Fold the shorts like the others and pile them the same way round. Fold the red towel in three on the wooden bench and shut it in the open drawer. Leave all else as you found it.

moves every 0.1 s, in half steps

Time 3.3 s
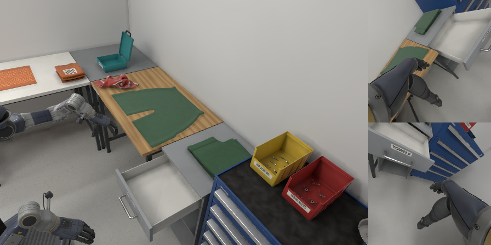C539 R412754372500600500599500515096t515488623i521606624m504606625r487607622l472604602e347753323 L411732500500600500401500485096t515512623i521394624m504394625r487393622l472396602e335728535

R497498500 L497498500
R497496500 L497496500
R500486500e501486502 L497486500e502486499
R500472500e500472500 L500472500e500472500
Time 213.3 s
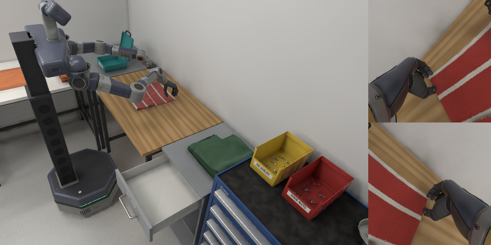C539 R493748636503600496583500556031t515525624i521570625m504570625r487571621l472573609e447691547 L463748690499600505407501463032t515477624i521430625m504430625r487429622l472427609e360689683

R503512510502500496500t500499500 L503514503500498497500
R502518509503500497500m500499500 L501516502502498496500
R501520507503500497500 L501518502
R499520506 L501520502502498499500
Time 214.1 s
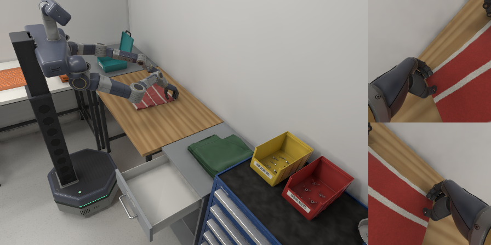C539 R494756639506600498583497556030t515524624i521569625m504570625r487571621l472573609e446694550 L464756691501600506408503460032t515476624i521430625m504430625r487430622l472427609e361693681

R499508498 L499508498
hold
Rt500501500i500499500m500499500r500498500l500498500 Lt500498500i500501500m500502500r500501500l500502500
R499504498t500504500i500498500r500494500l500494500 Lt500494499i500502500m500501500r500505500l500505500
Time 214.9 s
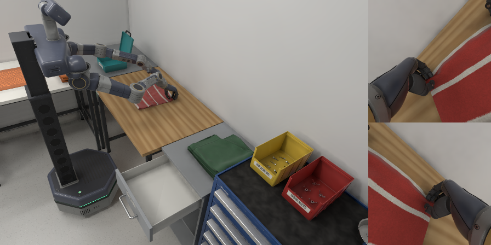C539 R494758639507600498583496556009t516540621i521561624m504565624r487565621l472567609e446695550 L464758691502600507409504460006t517458620i520439623m504435624r487435622l472433609e361694681

Rt501509497r500496500l500497500 Lt500494498i500505499r500503500l500503500
Rt500505499m500497500r500496500l500496500 L496498498502500499500t500495499m500503500r500503500l500503500
R496498498502500499500t500502500i499496500 Lt500498500i500504499r500503500l500503500
Rt500503499r500497500l500497500 Lt500497500i500505499m500502500r500503500l500503500
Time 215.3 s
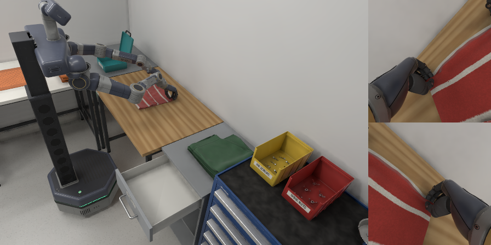C539 R494758639507600498583495556004t516542621i521560624m504561624r487561621l472562609e446695550 L464758691502600507409505460003t517457620i521439624m504438624r487439622l472437609e361694681

Rt500502500l500497500 L497500500t500499500r500503500l501503500
Rt500503499i500495499m500498500r500497500 L497500500500500497500t500496499i500506499m500503500
R497500497502500499500 Lr500502500
Rt501508497i500493498m500497500l500499500 L496500498t500491496i500509497m500504499l500501500
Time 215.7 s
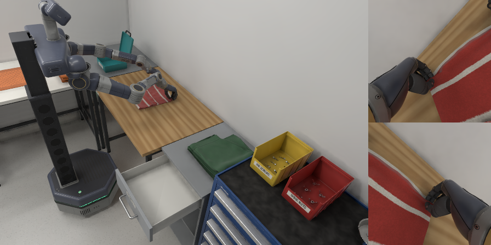C539 R494758639508600499583494556003t516541621i521559625m504560624r487558621l472560609e446695549 L464758691504600507409506460002t517457621i521440625m504440624r487442622l473440609e360694681

Rt501509497m500497499r500499500 L496500498t500491497r500502500l500502500
Rl500499500 L496500498502500499500t500492498i500508498
R497500500502500499500t501509497i500492498m500497499r500499500l500499500 Lt500491497
Rt501512496i500490497m500496499r500499500l500499500 Lt500489496i499510497m500505499r500501500
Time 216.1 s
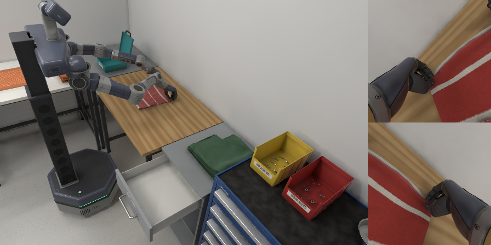C539 R494758639508600500583493556002t516542621i521559625m504559624r487557621l472559609e446696549 L464758691504600508409507460001t517456621i521440625m504440624r487444622l473442609e359695682

Lt500490496r500501500l500501500
Rt501513495i499489496m500496499r500498500l500498500 Li499511496
R496500498t501515494i499488496m500495498 Lt500488495i499512496m501505498r500502500l500502500
Rt501516493i499487495m500494498 Lt501486494i499513496m501506498e503494500
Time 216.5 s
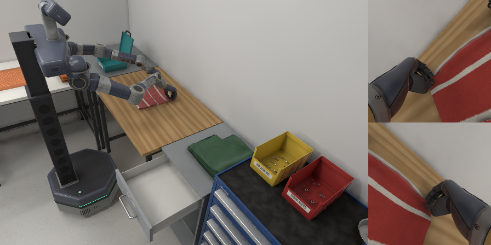C539 R494757639509600500583493556001t516543622i521560625m504558624r487555622l472557609e446696548 L464758691504600508409507460001t517456621i520440625m504441625r487445622l473443609e359695682

Rt502521490i499484494m501493497r500499500 L496500501t502480490i499516494m501508497
Rr500499500 Li500517494
Rl500499500 Li500516494
Rt503522489i500482493m500493497r500499500 Lt502478489i500517493m500508496l500501500
Rt504530483i499478491m500490496 Lt503471483i499522490m500511495r500501500
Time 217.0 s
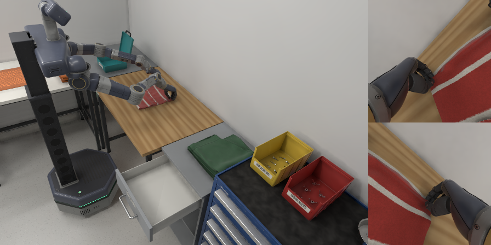C539 R494757639509600500583493556001t516543622i521560625m505557624r487554622l472556609e446696548 L463757691504600508409507460000t517456621i521441625m504442625r487446622l473444609e359694682

Rt504531482i499477490 Lt503470482
Rr500499500l501499500 Li500523490
Ri504476490m501490495
Rt505531481r500499500 Lt504470482r500501500l500501500
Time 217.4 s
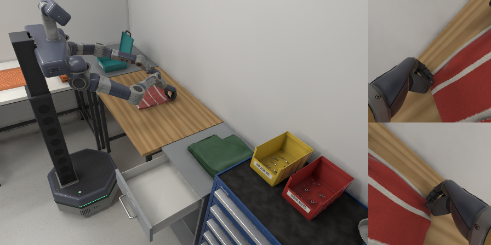C539 R494757639509600500583493556000t516544622i519560625m504557625r487553622l473555609e446696548 L463757691504600508409507460000t518455621i520440625m503445624r487447622l473445609e359694682

Rm500489495l500499500 L497502497i500524489m501508496
R496498498 L496498495t502470482
R495494497 L495494494r500501500l500501500
R491484495t504532481i499475489r500499500 L492486494
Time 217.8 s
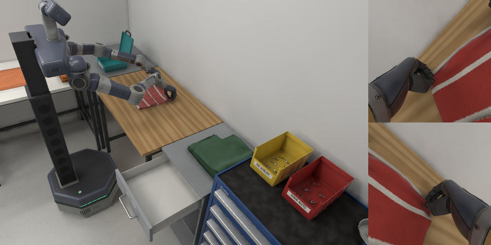C539 R493757638509600500583493556000t516544622i520560626m504556625r487553622l472554609e446696548 L463757691504600508409507460000t519454621i522440626m504448622r487448622l472446609e359694683

R488476492 L488476492i498525489
R485470489 L484468490
R484466490 L484466490
R484468490 L484468490t502470482m501506498
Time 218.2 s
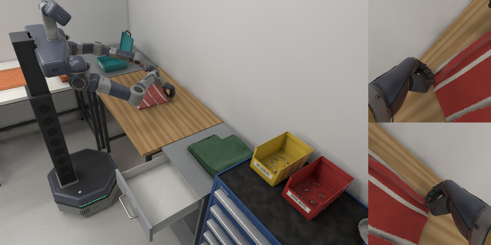C539 R490751637509600500583493556000t517544622i522560626m504556625r487552622l472554609e447695544 L460751689504600508409507460000t519454621i522440626m504448622r487448622l472446609e356692685

R487472490e506484492 L485472492
R489480493 L489478493i498526489
R492486494 L493484495r500501500l500501500
R495492497 L495492497
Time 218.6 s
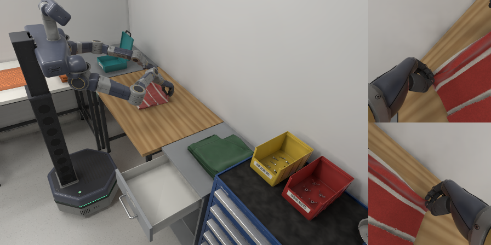C539 R488747635509600500583493556000t517544622i522560626m504556625r487552622l472554609e448692542 L458747688504600508409507460000t519454621i521440626m504449623r487449622l472447609e354690687

Lt502469481i498527488
Lm500506497
R499498498 Lm500507497
L499498498r500501500l500501500
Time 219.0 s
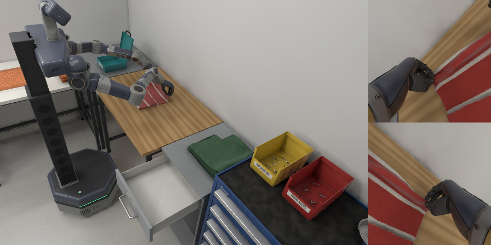C539 R488747635509600500583493556000t517544622i522560626m504556625r487552622l472554609e448692542 L458747688504600508409507460000t520453621i523439626m504450623r487449622l472447609e353690687

hold
hold
R499498498 L499496498
hold
L499498498
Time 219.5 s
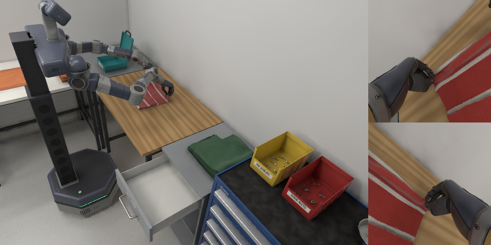C539 R488747635509600500583493556000t517544622i522560626m504556625r487552622l472554609e448692542 L458746688504600508409507460000t520453621i523439626m504451623r487450622l472448609e354690687

R499500498
hold
R496496498 L496496498
R489488493 L489490493500500497500
R485482489500498497500 L484482490e486492509
R480478485502498496500 L478478487500502497500e483490511
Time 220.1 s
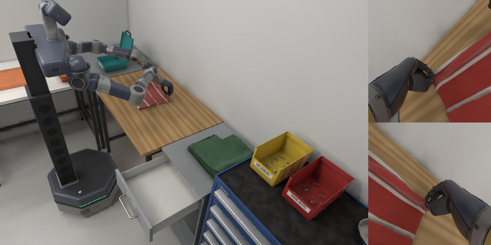C539 R487745634509600500582492556000t517544622i522560626m504556625r487552622l472554609e448692540 L456745687505600508409508460000t520453621i523439626m504451623r487450622l472448609e352690688

R477476485503500497500 L477476485500502497500e481494511
R476476484503500497500l500499500 L474476485502500496500e481496511
R475474482503498497500 L474474485502500496500t501470481
R472474482503498497500 L473474483501500494500
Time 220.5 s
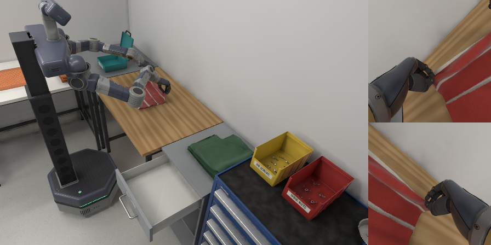C539 R482740631512599503582489556000t517544622i522560626m504556625r487552622l472553609e448691535 L452739684509599509409511461000t520453621i523439627m504451623r487450622l472448609e347688691

R472474482505498496500 L470474483501502494500
R471476480505498496500 L469476482i496528488
R468480480503498497500e499496477 L468478480502500496500
R466482479503498497500e499496477 L468482480501500494500
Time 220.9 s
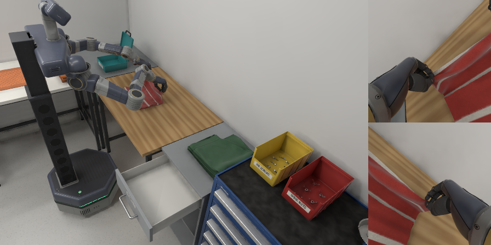C539 R476735627514599506581485557000t517544622i522560626m504556625r487552622l472553609e448691529 L445734680513599510409515461000t519453621i522439627m504451622r487450622l472448609e340689693

R466484479505500496500e496502477 L466486481501502494500t502469481
R465490480505498496500 L466490481501502494500
R466494479505498496500 L466494479501500494500l500501500
R465500477505498496500 L465500477501500494500m501505497r500501500e473512502
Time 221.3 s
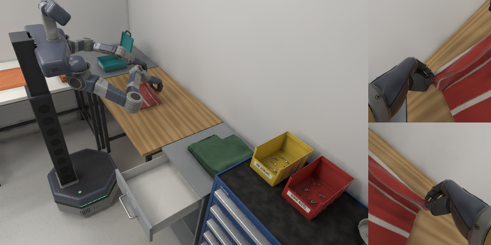C539 R469732623517598510579480557000t517544622i522560626m504556625r487552622l472553609e446693523 L438732676517598510410520462000t519452622i522439627m504451623r487450622l472448609e334691694

R465504477505498496500 L465506480501502494500e470510502
R465510477505498496500 L465512480502502496500
R466516479503498495500 L466514481503500495500
R466522479e488518479 L466520481501500494500
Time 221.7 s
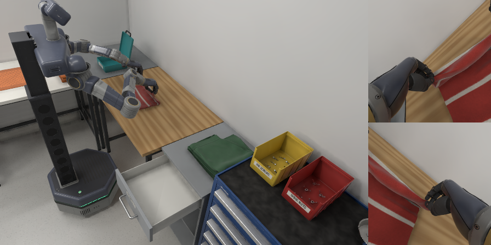C539 R462734618521597514578475558000t517544622i522560626m504556625r487552622l472553609e443697517 L431734672522597511410524463000t519452622i522439627m504451623r487451622l472449609e327695694

R468524477503500497500e485518479 L468524480501502494500
R469528479505500496500e481524477 L468528480501502494500
R468530480505498496500 L468530480502500496500
R469530482505498496500 L469530482502500496500
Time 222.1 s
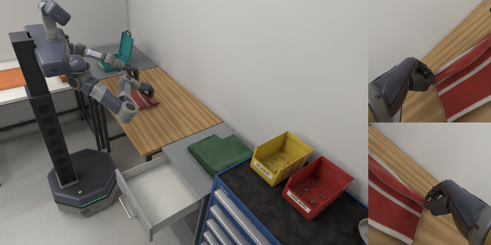C539 R455740614523596516577472557000t517544622i522560626m504556625r487552622l472553609e439702512 L425740668526596512411528464000t519452621i522439627m504451623r487451622l472449609e319702692

R472532482503498497500i497474489 L472532482501500494500
R475532482502498496500m501489495 L473532483501502494500
R475530482502498496500r500499500 L474532485e470520486
R474528485503498497500 L476530486500500497500e474518485
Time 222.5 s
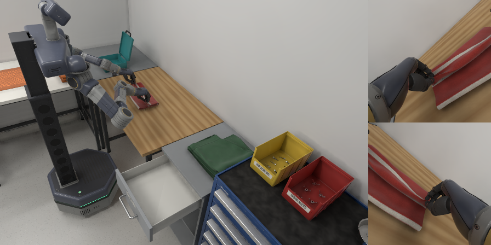C539 R450747610526595519575468558000t517544622i522560626m504555625r487552622l472553609e434707507 L419747664529595512412532465000t519452621i522439627m504451623r487451622l472449609e311708688

R478528487t504532481 L478526487502500496500e474520485
R481526487503500497500i498474488 L481524490e477518485
R484518490 L485518492500500497500e483512488
R491508495t504533481 L492510494e489506493
